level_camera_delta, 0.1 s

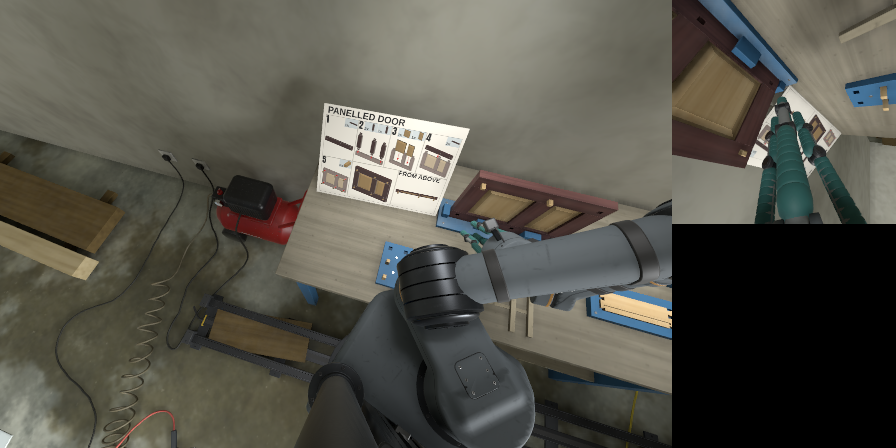R 379 746 307, -4 75 66, -22 64 -74, 27. Base. Camera 1720, 0 91 41, 100 0 0

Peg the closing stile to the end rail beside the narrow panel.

R446529489467498506500 B500500500
